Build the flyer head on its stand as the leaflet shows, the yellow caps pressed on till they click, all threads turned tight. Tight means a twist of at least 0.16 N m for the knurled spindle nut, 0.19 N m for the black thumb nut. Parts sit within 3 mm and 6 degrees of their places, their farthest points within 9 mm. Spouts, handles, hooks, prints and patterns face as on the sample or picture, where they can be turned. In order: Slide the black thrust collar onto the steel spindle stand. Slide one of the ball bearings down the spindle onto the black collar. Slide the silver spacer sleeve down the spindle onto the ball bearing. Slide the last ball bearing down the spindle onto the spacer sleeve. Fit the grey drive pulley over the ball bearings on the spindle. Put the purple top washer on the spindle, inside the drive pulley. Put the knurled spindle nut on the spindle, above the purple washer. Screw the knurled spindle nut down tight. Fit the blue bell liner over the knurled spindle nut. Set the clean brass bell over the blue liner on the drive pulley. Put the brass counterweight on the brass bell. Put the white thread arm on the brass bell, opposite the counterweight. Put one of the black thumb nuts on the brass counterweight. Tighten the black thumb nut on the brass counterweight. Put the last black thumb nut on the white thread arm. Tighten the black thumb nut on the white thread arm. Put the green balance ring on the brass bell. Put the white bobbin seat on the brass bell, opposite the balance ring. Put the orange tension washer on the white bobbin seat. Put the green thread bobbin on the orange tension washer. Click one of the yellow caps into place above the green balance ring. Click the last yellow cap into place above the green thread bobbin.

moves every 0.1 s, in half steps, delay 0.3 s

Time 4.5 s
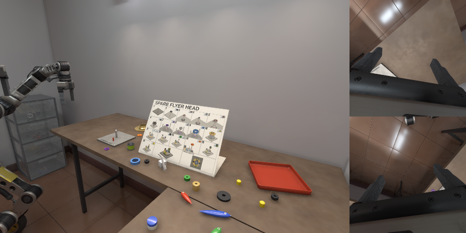C516 R316539430500600500491500600110e268509383 L332563526500600500491500600110e271521562

hold
R500496500 L500496500
R500486500e500486500 L500486500e500486500
R500472500e500470500 L500472500e500470500
R500460500e500460500 L500460500e500460500
R500452500e501458502 L500452500e501458497
R500450500e501458504 L500450500e501458497
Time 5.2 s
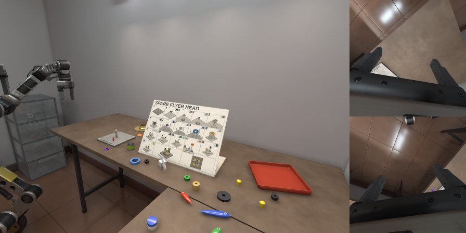C516 R316535430500600500491500600110e268506383 L332559526500600500491500600110e271518562

R500456500e501460502 L500456500e499458498
R500460500e500460500 L500460500e500460500
R500460500e500460500 L500460500e500460500
R500460500e500460500 L500462500e500460500
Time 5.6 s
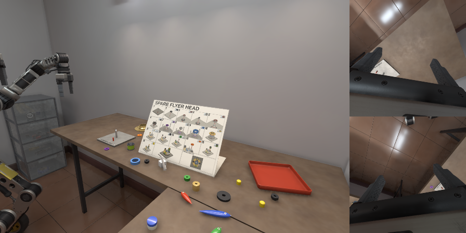C516 R316525430500600500491500600110e268496384 L332549526500600500491500600110e271509562

R500462500e500460500 L500462500e500460500
R500462500e500460500 L500460500e500460500
R500462500e500460500 L500460500e501460502
R500462500e500460500 L500462500e501460502
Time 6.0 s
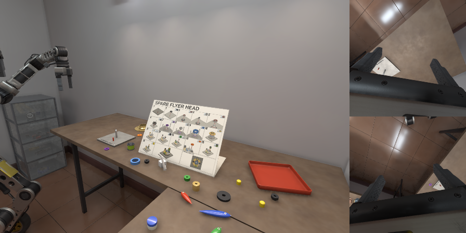C516 R316516430500600500491500600110e268488384 L332540526500600500491500600110e271500562

R500462500e500460500 L500464500e501460502
R500468500e501462496 L500468500e501462502
R500480500e501470496 L500480500e499470504
R500492500
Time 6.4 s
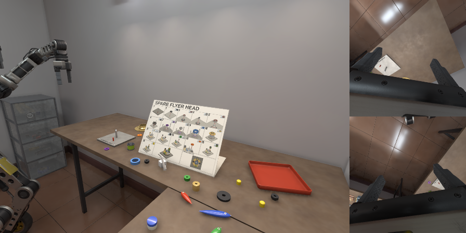C516 R316507430500600500491500600110e268479384 L332531526500600500491500600110e271491562

hold
hold
hold
hold
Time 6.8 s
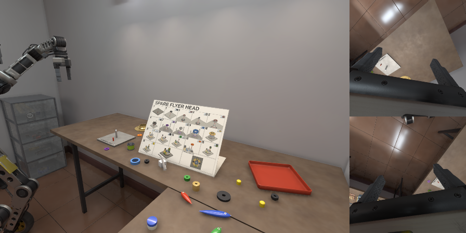C516 R316505430500600500491500600110e268475383 L332529526500600500491500600110e271487563

L500498500 B501500499
B505500495
B512500489
B520500482
B527499474
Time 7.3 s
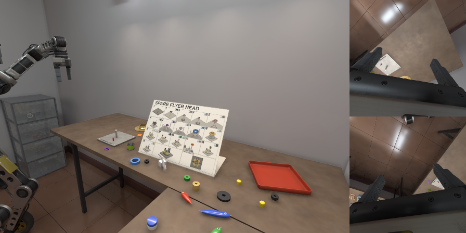C516 R316505430500600500492500600110e268475383 L333529526500600500492500600110e272487562

B534499467
L501500497 B541499462
B547498456
R502502499 B553497451
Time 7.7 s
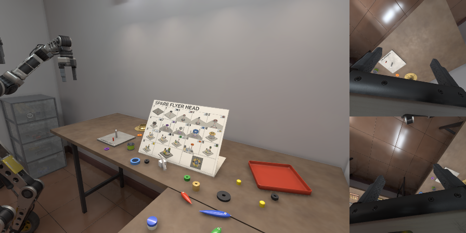C516 R325505423500600500499500600110e273475380 L348529518500600500499500600110e290487559

B557497446
R501500497 L501500497 B561497442
B564497439
R499500498 B567496437
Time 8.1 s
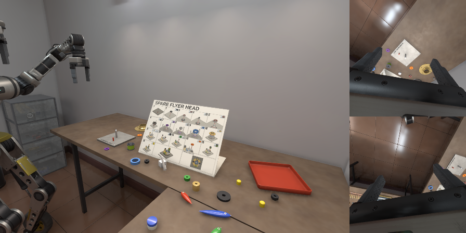C516 R340505409500600500514500599110e282475374 L377529499500600500514500599110e326487548

B569496435
B571496434
B571495433
B570495434
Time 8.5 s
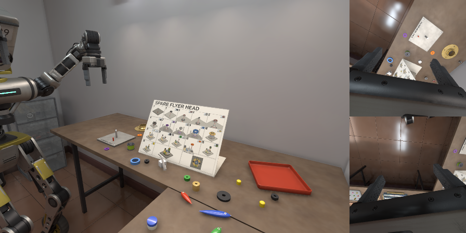C516 R355505387500600500533500594110e292475364 L410529468500600500533500594110e369487526

B568496435
B565496438
L500500500 B563496441
B559497444
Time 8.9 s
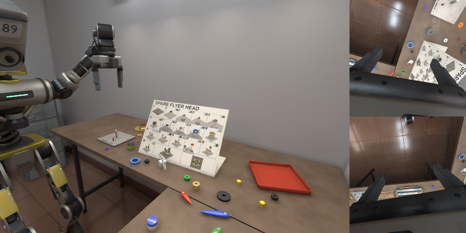C516 R367505361500600500551500586110e300475352 L437529430500600500552500586110e409487495

B555498448
B550498453
L499498503 B544498458
B537499464
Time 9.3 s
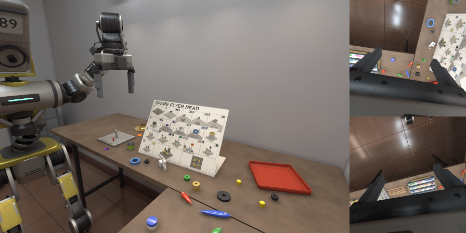C516 R373505338500600500565500576110e305475340 L453529393500600500566500575110e437487462

B531499471
R501498504 B524499478
B516500485
L499500504 B509500491
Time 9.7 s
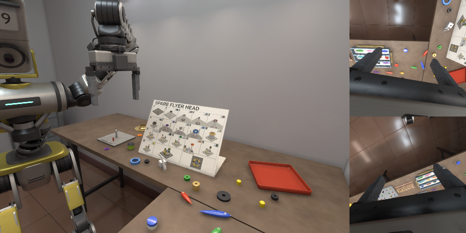C516 R375505322500600500574500568110e308475332 L461529368500600500574500568110e452487438

B503500498
B501500505
B502500512
B504500518
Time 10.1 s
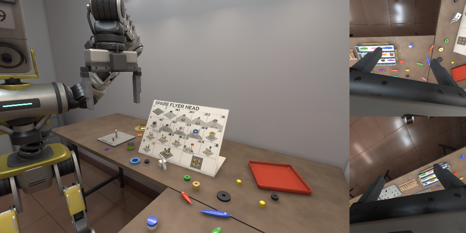C516 R375505318500600500576500565110e308475330 L462529361500600500576500565110e456487432

B506500523
R502500499 B507501529
B508501535
R503500501 L503500501 B509500541
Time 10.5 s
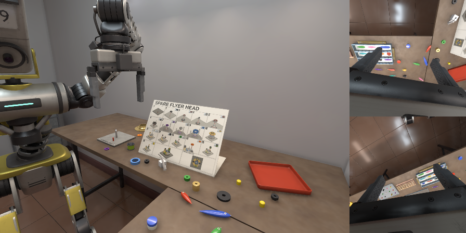C516 R381505318500600500572500569110e314475327 L466529366500600500572500569110e456487436

B511500546
B512500551
B513501556
L501500502 B514501561
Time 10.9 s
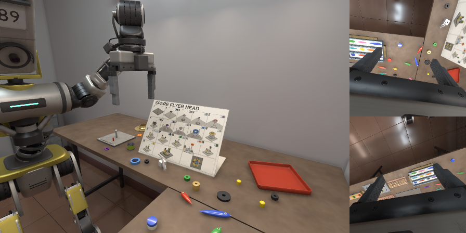C516 R396505320500600500563500578110e328475320 L474529378500600500563500577110e456487446

B515501565
B515501568
B516501571
R501500502 B517501575
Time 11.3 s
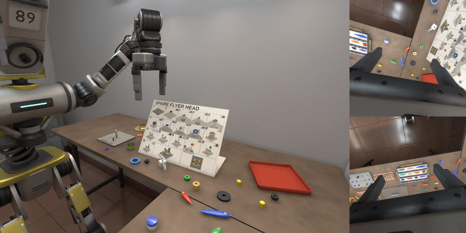C516 R417505325500600500548500588110e351475313 L483529397500600500548500588110e453487461

B518501578
B518501580
B518502581
B519502582
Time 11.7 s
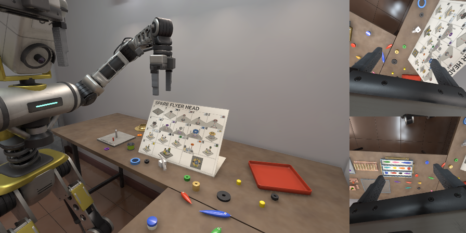C516 R442505338500600500527500596110e380475311 L490529422500600500527500596110e445487478

B519501583
B519501584
L498500501 B519502584
B519502583
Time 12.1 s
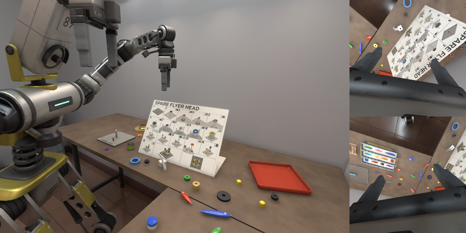C516 R465505358500600500501500600110e411475316 L490529452500600500502500600110e433487494

B519501582
B519501581
B518501579
B517501577
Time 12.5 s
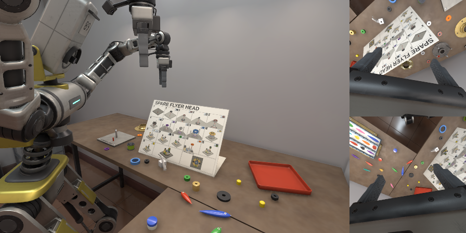C516 R482505383500600500476500597110e441475329 L482529481500600500476500597110e417487507

B517501574
B516501570
L502500499 B515501567
B514501563
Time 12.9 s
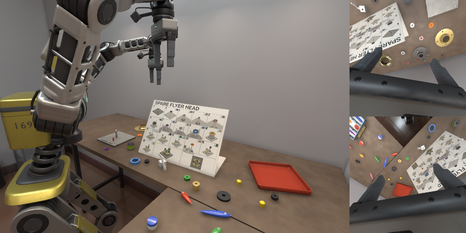C516 R492505410500600500454500589110e465475347 L469529504500600500454500589110e399487514

B514501559
B513501554
B511501550
B510500544
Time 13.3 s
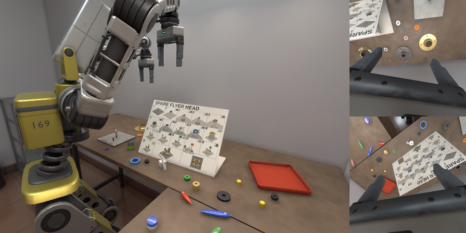C516 R495505433500600500437500578110e481475367 L454529521500600500437500578110e384487517

B509500539
R501500497 B507500533
L502500499 B506500527
B505500521
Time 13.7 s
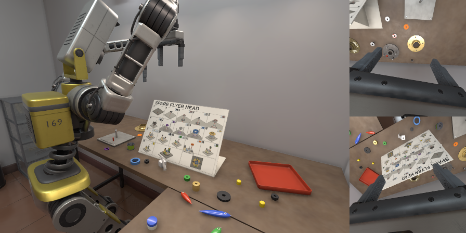C516 R495505450500600500427500568110e490475382 L442529531500600500427500568110e373487518

B504500516
R502500499 L502500499 B502500510
hold
hold
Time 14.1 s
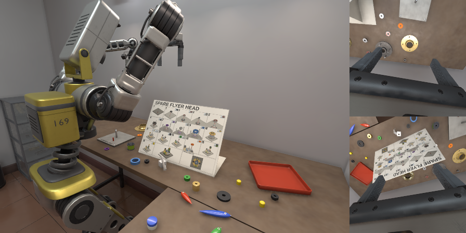C516 R494505458500600500422500563110e493475390 L436529536500600500423500563110e367487517

hold
hold
L498502501
L491506505
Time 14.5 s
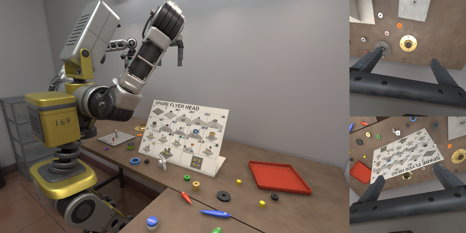C516 R493505458500600500422500563110e494475391 L435529536500600500422500563110e367487517

R501502497500500500460 L479516511500498500500
R506510492500502500460e515510493 L458530520500496500500
R511524482498502501471e533524485 L440542529500494500500
R523542467498504501500e549540471 L427552533500492500500
R533558453499506503500e550548454 L420558538500492500500
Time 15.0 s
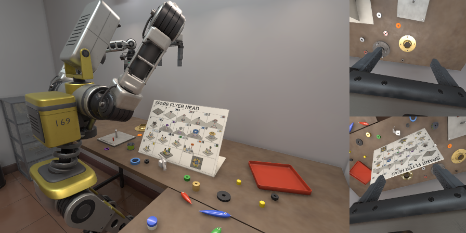C516 R494505458500600500422500563078e495476390 L432531538500600500422500562110e362489519

R538570443497508503500e551558445 L418560538500492500500e425556517
R540578438497510503500e550568443 L418560538500492500500
R542580437497510503500 L419560540500490500500
R543580435497508503500 L418560538500492500500e436566505
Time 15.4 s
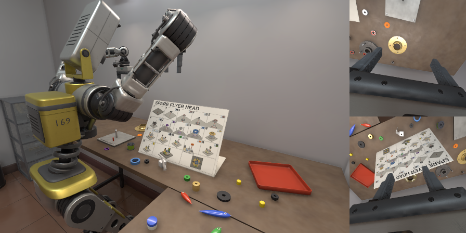C516 R499516449499600499425500566064e506486381 L415543545500600500418500558110e346499522

R543580435496508501500e531586443 L418560538501492502500e439568502
R541580435496510501500 L418560538501490502500
R543580435495510504500 L420558538500492500500
R541580435495508504500 L418560538500492500500
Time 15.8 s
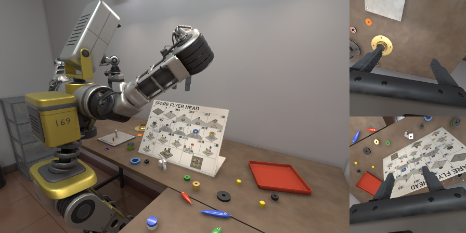C516 R509533435496600497429499571064e514504367 L397556554501600500415501552110e331513523

R541580435497508503500 L417560541501492502500
R544580437497510503500 L419558540501492502500e465554484
R544580437497510503500 L426554536500492500500
R541580435496508501500 L432550531500492500500
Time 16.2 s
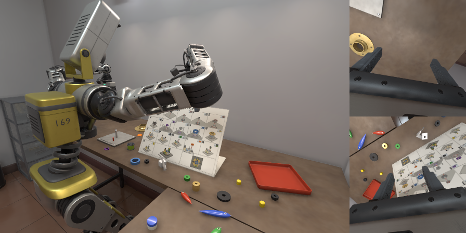C516 R518551421493600495434500575064e516524355 L379570563501600500411501546110e320525519

R541580435496508501500e469566458 L453534522
R542582437497510503500e466544461 L471520514501498502500
R543582435497510503500e464528463 L487510506
R543580435497508503500e464514463
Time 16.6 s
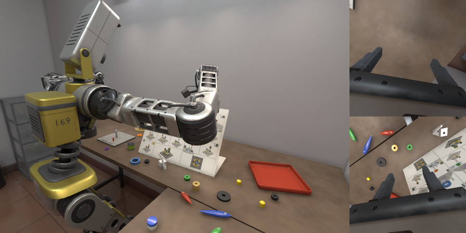C516 R527569407491599493440500580064e510541345 L363581570500600500409501541110e315532516

R544578437499508503500e472504474 L500498500
R542578437496510501500e479506482
R536576445496508501500
R530572456498506501500
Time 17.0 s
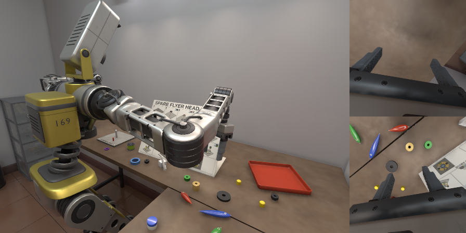C516 R537587392487599492446499584064e503545337 L361583571500600500409500541110e315533516

R518556473500504500500
R507536489
R502516499
R500504500
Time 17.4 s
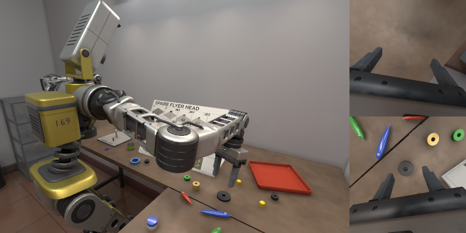C516 R544604381485598491451500587064e501545336 L361583571500600500409500541110e315533516

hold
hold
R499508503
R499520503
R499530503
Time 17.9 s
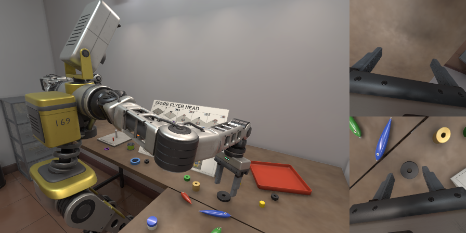C516 R544607381485599491451500587064e501545336 L361583571500600500409500541110e315533516

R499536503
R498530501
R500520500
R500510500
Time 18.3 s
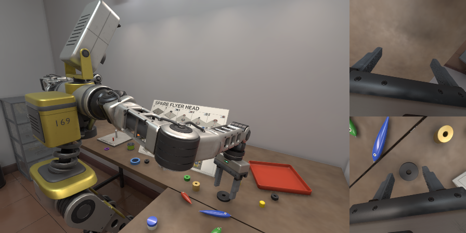C516 R544612381485599491451500587064e502544336 L361583571500600500409500541110e315533516

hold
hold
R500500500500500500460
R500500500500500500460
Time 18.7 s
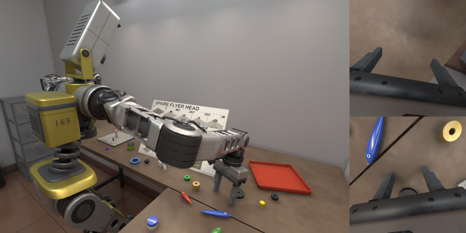C516 R544616381485599491451500587064e502544337 L361583571500600500409500541110e315533516

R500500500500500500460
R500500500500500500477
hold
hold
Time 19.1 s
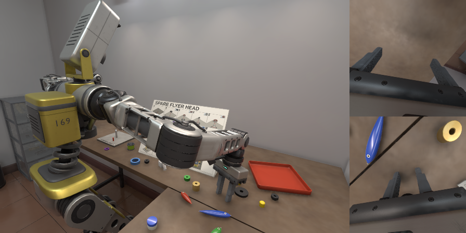C516 R544616381485599491451500587024e502544337 L361583571500600500409500541110e315533516

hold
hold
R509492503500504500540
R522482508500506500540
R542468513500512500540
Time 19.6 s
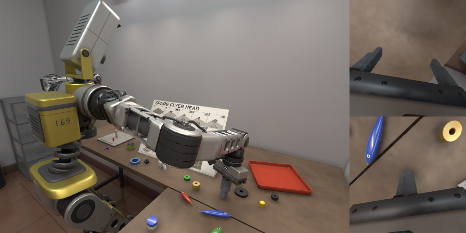C516 R544616381485599491451500587000e502544337 L361583571500600500409500541110e315533516

R561456517500516500524
R568454521500518500500
R564462521500518500500
R541488514500512500500
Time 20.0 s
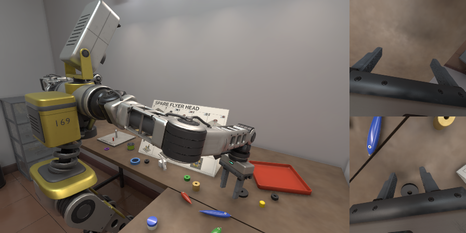C516 R553609384484598493458500591065e507541342 L361583571500600500409500541110e315533516

R516514505
R504516499
hold
R500502500
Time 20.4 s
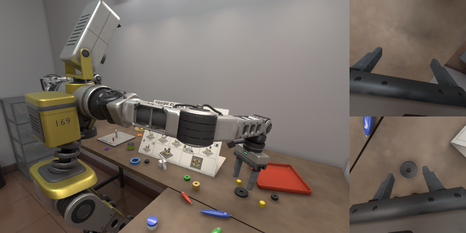C516 R562606387483598494467500594065e513538349 L361583571500600500409500541110e315533516

hold
hold
R498508501
R498518501
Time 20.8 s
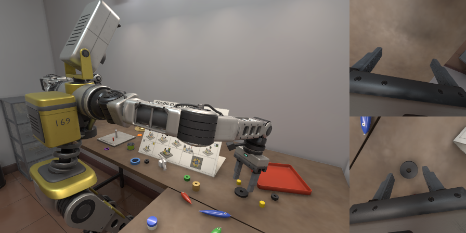C516 R562607387484598494467500594065e513538349 L361583571500600500409500541110e315533516

R499530503
R500536500
R500532500
R500520500
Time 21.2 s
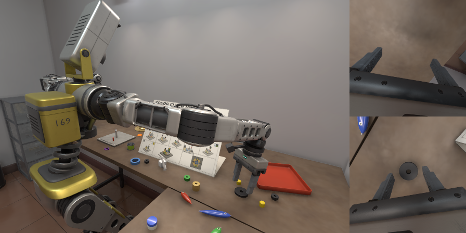C516 R562611387484598494467500594065e514538350 L361583571500600500409500541110e315533516

R500508500
hold
hold
R500500500500500500460
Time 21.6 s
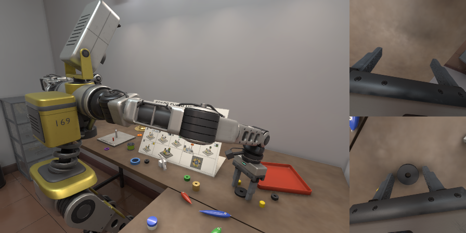C516 R562616387484598494467500594065e515538351 L361583571500600500409500541110e315533516

R500500500500500500460
R500500500500500500460
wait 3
R500500500500500500460
R500500500500500500490
R500500500500500500490
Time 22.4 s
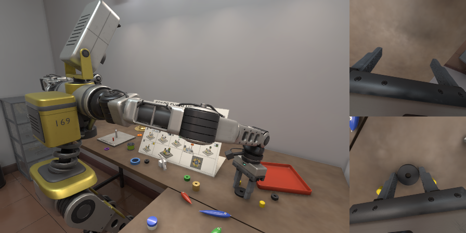C516 R562616387484598494467500594047e515538351 L361583571500600500409500541110e315533516

R500500500500500500490
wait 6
R500488500
R495474504
R480456515500502500500
R459446529
R436456543500502500500
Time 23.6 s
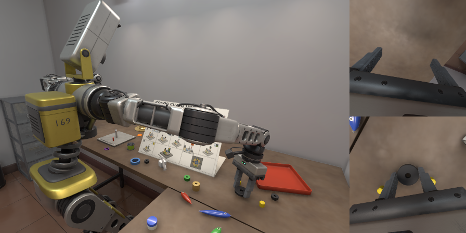C516 R561613387484598494467500594047e514538350 L361583571500600500409500541110e315533516

R420472557500504500500
R413480561499504503500
R411480562499504503500
R411480562501504502500
